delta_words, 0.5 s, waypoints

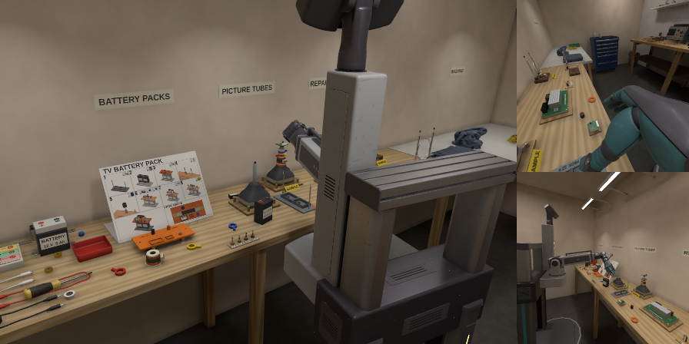R 260 539 1618, 0 77 64, 100 2 -3, 93, tips 15 -10 122, 21 103 119, 4 105 123, -13 105 119, -28 102 98. Base. Camera 1603, 1 35 94, 100 -2 0

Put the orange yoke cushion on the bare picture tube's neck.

R right 125 down 160 away 34 tipnear 10 B500500500
